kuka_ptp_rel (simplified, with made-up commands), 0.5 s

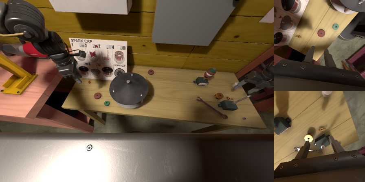R joints 118 71 -136 73 -75 14 -63, 433 -669 135, 0 0 -100, -44 -90 0, 66. L joints 123 46 -124 122 -71 14 -93, 450 330 212, 0 0 -100, -96 -27 0, 32. Torso joints 696. Base. Camera 119 0 617, 53 0 -85, 0 -100 0

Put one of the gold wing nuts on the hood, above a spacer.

R: PTP_REL {A1 -18.22, A2 -0.52, A3 10.13, A4 -5.97, A5 7.49, A6 -0.91, A7 -1.95}
L: PTP_REL {A1 -0.03, A2 0.05, A3 -0.02, A4 0.05, A5 0.03, A6 -0.07, A7 0.00}
